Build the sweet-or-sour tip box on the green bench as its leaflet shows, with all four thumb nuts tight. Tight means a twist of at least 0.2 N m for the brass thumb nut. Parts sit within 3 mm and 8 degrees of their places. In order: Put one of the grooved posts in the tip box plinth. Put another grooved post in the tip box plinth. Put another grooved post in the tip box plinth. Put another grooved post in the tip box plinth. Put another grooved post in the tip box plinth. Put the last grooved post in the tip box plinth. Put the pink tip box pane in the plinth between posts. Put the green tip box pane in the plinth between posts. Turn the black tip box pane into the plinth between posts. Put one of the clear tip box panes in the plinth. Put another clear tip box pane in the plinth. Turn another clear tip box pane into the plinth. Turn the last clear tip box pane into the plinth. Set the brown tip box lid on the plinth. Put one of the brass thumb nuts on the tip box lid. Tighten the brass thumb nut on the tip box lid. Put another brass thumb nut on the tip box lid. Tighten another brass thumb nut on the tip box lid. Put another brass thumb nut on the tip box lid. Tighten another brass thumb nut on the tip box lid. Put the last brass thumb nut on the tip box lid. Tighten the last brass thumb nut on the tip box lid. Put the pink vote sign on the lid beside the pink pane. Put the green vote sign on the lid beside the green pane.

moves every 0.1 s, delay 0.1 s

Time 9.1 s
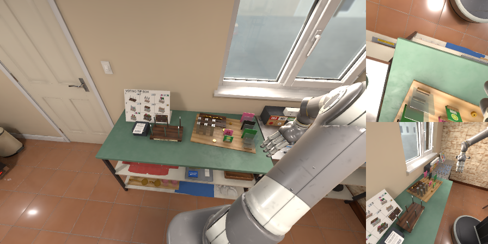C544 R637663366500600500401500485152t500408676i530590678m500590678r470590678e583544299

hold
Ri500503499r500503499
Ri500513494r500513494
Ri500520490r500520490
Ri500528482r500528482
Ri500522485r500522485
Ri500515489r500515489
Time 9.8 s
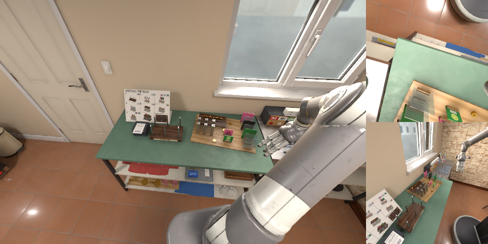C544 R637663366500600500401500485152t500407676i530614666m500590678r470614666e583544299

Ri500507494r500507494
hold
Rt500501500m500499500
R500499500t500509500m500491500
R500498500t500512500m500488500
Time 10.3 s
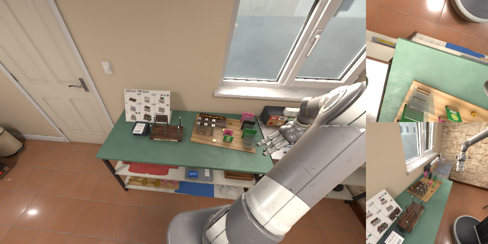C544 R637663366500600500401500485152t500410676i530621660m500587679r470621660e583544299

Rt500511500m500489500
Rt500509499m500490499
Rt500508499m500489499
Rt500507499m500489499
Rt500506500m500488500
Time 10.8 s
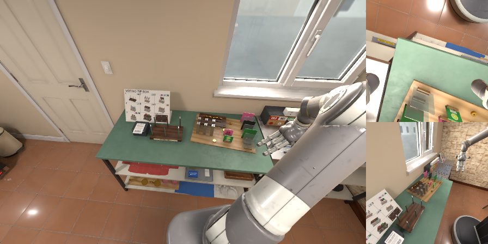C544 R637662366500600500401500485120t500425676i530621661m500568678r470621661e583544299

Rt500507500m500487500
Rt500508500m500487500
Rt500509500m500487500
Rt500509500m500488500 B503500496
Rt500509500m500488500 B510500486
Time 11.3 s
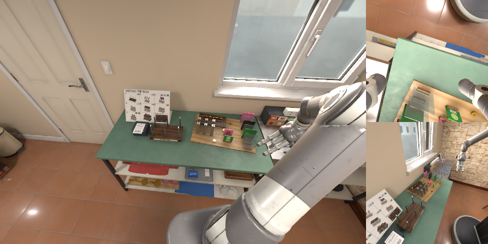C544 R637662366500600500401500485094t500434676i530621661m500551678r470621661e583544299

Rt500509500m500488500 B520500472
R501501501t500510500m500488500 B529499459
Rt500510500m500488500 B537498448
Rt500510500m500488500 B544498440
R500500500t500511500m500495500 B549497434
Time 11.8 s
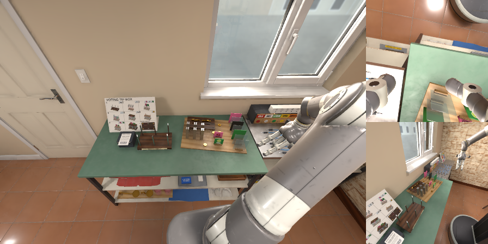C544 R637662366500600500401500485061t500448676i530621661m500532678r470621661e583544299

R500500501t500512500m500496500 B552497429
Rt500512500m500498500 B553496428
Rt500512500 B551496429
Rt500512500 B548497434
Rt500503499i500503497m500494499r500503497 B544497442
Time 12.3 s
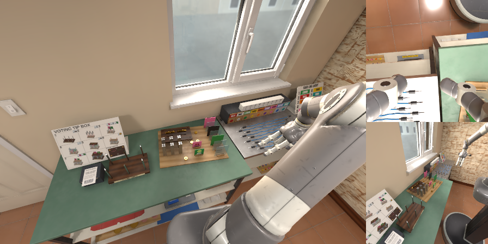C544 R637662365500600500401500485042t500462676i530621661m500528678r470621661e582544297

Rt500509497i500500499m500483495r500500499 B537498449
Rt500503499i500504496m500498499r500504496 B529499461
R499499499t500509498i500503498m500493498r500503498 B520499474
Rt500501501i500509492m500510503r500509492 B510499486
R498499500i500505496r500505496
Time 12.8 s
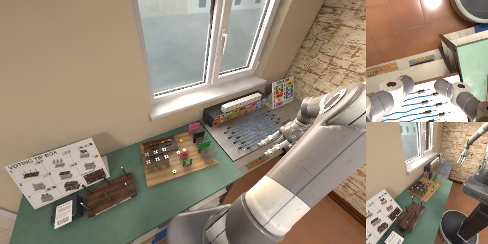C544 R637662366500600500401500485024t500471674i530620661m500519675r470620661e583544298

Ri500503497r500503497
Rt500499501
Ri500501499r500501499
Ri500504496r500504496
Ri500504496r500504496
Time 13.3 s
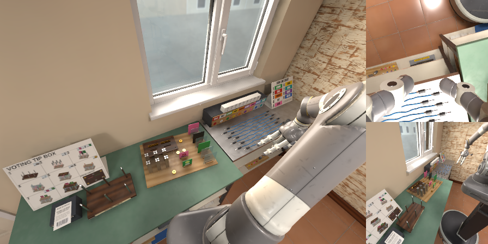C544 R636662366500600500401500485034t500470676i530622660m500527678r470622660e583544298

hold
hold
R492500500i500504496r500504496 B500500500
R482499500
R471501500
R463503500
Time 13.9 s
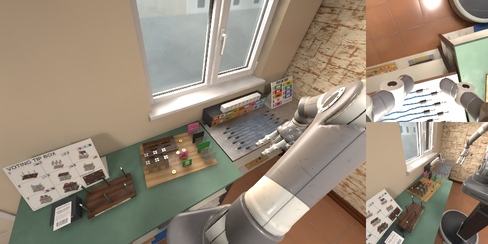C544 R632662366500600500401500485034t500470676i530622660m500527678r470622660e581543298

R454506500
R447507501
R444507501500499500500
R443508500
R444509500500498501500
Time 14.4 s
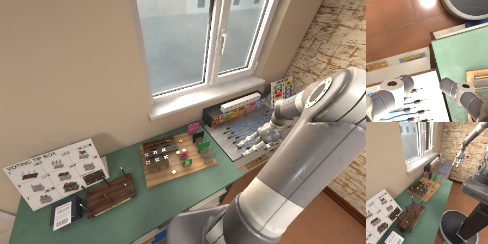C544 R603666367501600500401501485034t500470676i530622660m500527678r470622660e567535297

R443509500500497501500
R443509501
R443509501499498501500
R444509501499497501500
R444510501500497500500
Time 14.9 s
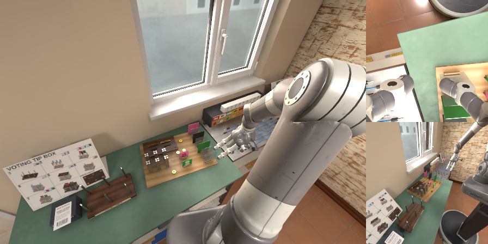C544 R572671367500600500402500481034t500470676i530622660m500527678r470622660e557533298

R444510500500497500500
R443510500500497501500
R444510501500497501500
R444510501500497501500
R443510501500497501500
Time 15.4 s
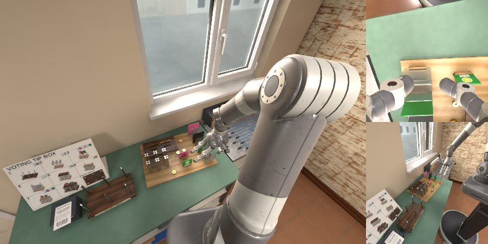C544 R540677368501600499403500475034t500470676i530622660m500527678r470622660e548534304

R444510501501497501500
R444510501501497501500
R444510501500497500500
R444510501500497500500
R443510500500498501500
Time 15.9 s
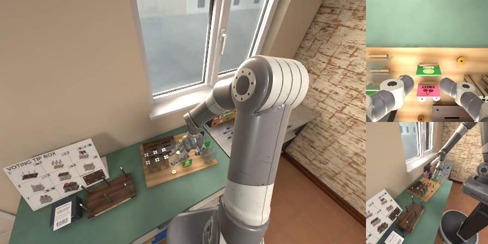C544 R511682368501600500404501471034t500470676i530622660m500527678r470622660e539537312

R444510500500498501500
R444510501
R444510501501498501500
R444511501
R444511501
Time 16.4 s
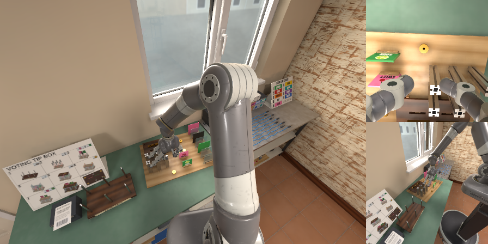C544 R480688369501600500406500467034t500470676i530622660m500527678r470622660e524544322

R445511501
R451510501
R458509500500499501500
R468507500
R477507500
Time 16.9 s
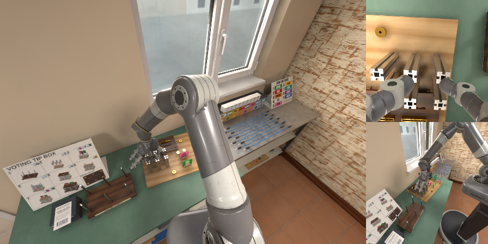C544 R451694370501600500406500466034t500470676i530622660m500527678r470622660e507554330

R487508500
R496510500
R500506501
hold
hold
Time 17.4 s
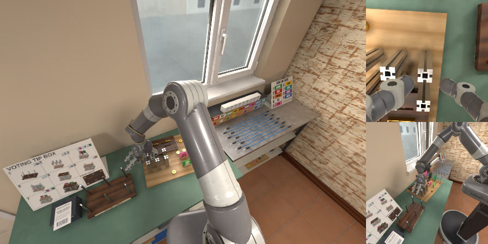C544 R445698370500600500406500466034t500470676i530622660m500527678r470622660e502558332

hold
R500507501
R501514501501501500500
R501518501
R500518500500500500500
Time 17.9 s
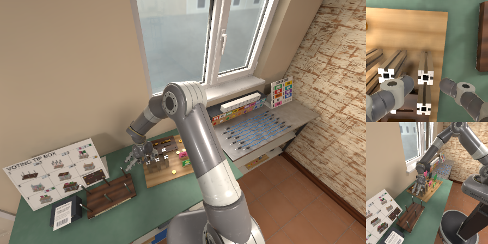C544 R445701370500600500406500467034t500470676i530622660m500527678r470622660e501560333

R500516500
R500512500
R501506500
R501501500
hold
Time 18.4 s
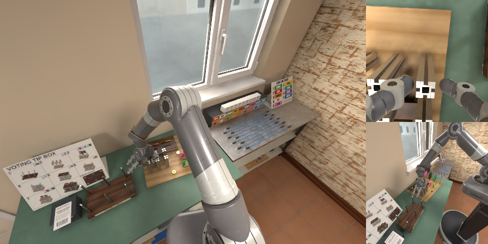C544 R445709370500600500406500467034t500470676i530622660m500527678r470622660e499565335

hold
Rt500504500i500503497m500496500r500503497
Rt500511500m500489500
Rt500506499i500502498m500491498r500502498
Rt500514495i500499500m500479492r500499500
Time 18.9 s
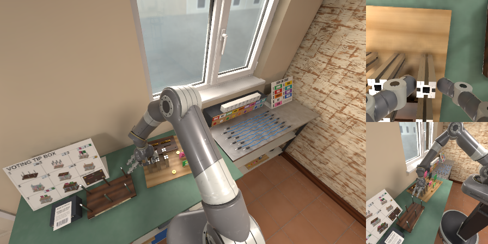C544 R445709370500600500406500467021t500476676i530621661m500521678r470621661e499564335

Rt500503499i500504497m500495498r500504497
Rt500512496i500502498m500483494r500502498
Rt500520492i500499500m500471487r500499500
Rt500523490i500495504m500466483r500495504
R500499500i500494505m500467484r500494505
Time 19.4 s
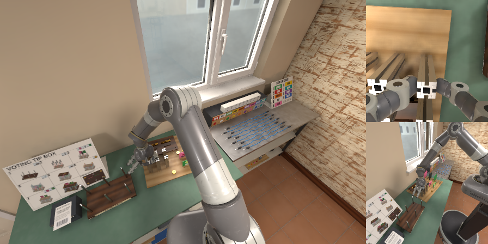C544 R445709370500600500406500467017t500478675i530616665m500519677r470616665e499564335

R500492500i500496503r500496503
R500485500i500497502r500497502
R500482500i500497502r500497502
R500482500
R500488500i500498501r500498501
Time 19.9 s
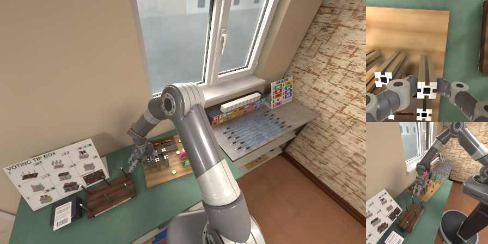C544 R445703370500600501406500467017t500478675i530609670m500519677r470609670e501561334

hold
Ri500497501r500497501
Ri500496502r500496502
R499499499i500495503r500495503
R495493496i500493503r500493503
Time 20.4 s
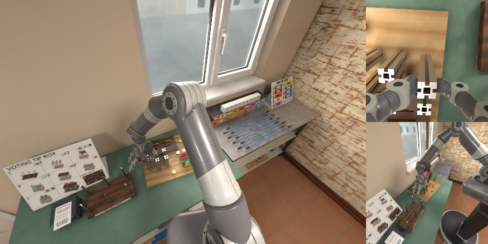C544 R445701370500600500406500467017t500478675i530604672m500519677r470604672e502560333

R490487493
R482482487
R473478482500499500500i500496502r500496502
R465475477500498500500
R460473473500498500500
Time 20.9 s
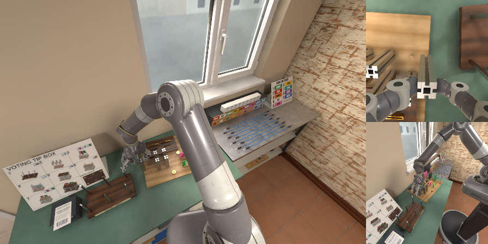C544 R432690362500600500406500465017t500478675i530596676m500519677r470596676e498556326

R458472472500497500500
R457472473500497500500
R455474474499497501500
R452477474499496501500
R451479476500496500500
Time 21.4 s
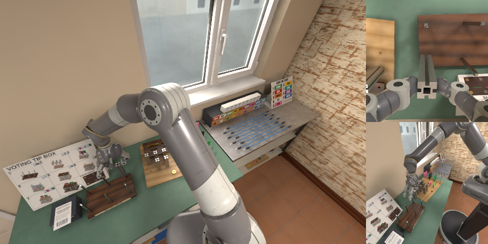C544 R407676347499600500408499460017t500478675i530595676m500519677r470595676e487555318

R449480478500497500500
R448483481500497501500
R447485483500497501500
R447488485500498501500
R448490486500498501500
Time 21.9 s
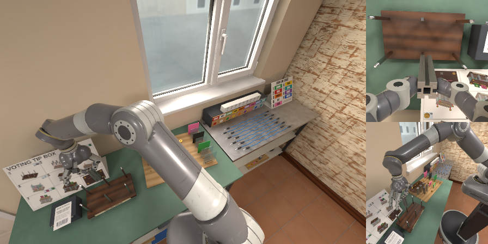C544 R381667337499600499411499455017t500478675i530595676m500519677r470595676e473564314

R455492488
R464494491
R475498494
R485502496
R493508499
